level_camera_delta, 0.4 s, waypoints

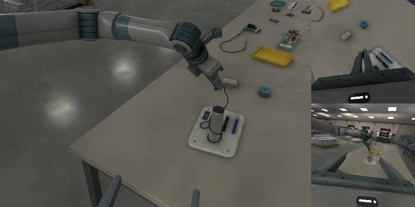R -2 430 313, 20 7 98, 98 2 -21, 128. L 212 555 836, 50 81 31, 52 0 -85, 8. Camera 1465, 0 60 80, 100 0 0

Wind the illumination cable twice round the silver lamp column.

R500500500500500500500 L577498402504487495492
